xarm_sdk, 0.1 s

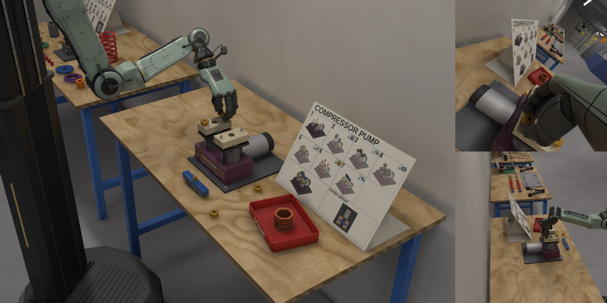R 485 277 189, 1 1 -100, 79 -61 0, 17, tips 17 37 148, 31 73 149, 8 74 150, -13 52 67. Base. Camera 1029 -1315 1103, -27 80 -54, 95 31 -1
arm.set_servo_cartesian([485.0, 277.0, 189.0, 180.0, -0.9, 52.1])
arm.set_gripper_position(129)
arm.move_thumb(16.5, 37.0, 147.8)
arm.move_index(31.2, 73.0, 148.8)
arm.move_middle(7.7, 74.1, 150.1)
arm.move_ring(-13.5, 51.6, 67.5)
base.move(0.0, 0.0, 0.0)

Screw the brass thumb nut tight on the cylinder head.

arm.set_servo_cartesian([484.4, 273.5, 188.8, 180.0, 0.2, 40.7])
arm.set_gripper_position(21)
arm.move_thumb(19.0, 43.0, 146.3)
arm.move_index(30.2, 71.0, 148.3)
arm.move_middle(7.7, 70.6, 148.6)
arm.move_ring(-13.4, 51.2, 67.7)
base.move(0.2, -0.1, 0.0)
